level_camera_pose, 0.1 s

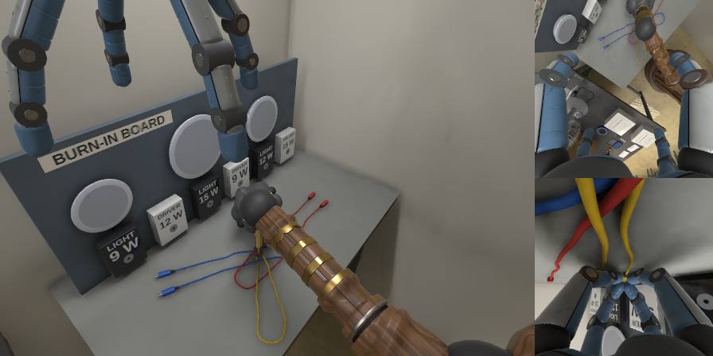R -23 594 643, -5 67 74, -74 -53 42, 7, tips 0 -16 176, 17 4 176, 1 11 173, -11 -1 173. L -100 115 278, 0 100 0, 73 0 69, 195, tips 0 110 179, 110 0 179, 0 -110 179, -110 0 179. Camera 616, 1 60 80, 100 -2 0
R494649411495567574426447542007t500500500i500500500m500500500r500500500 L475529320500600500573500569195t500500500i500500500m500500500r500500500

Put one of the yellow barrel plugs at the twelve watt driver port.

R494649411495567574426448542007t500502499i495496497m499501501r499501501
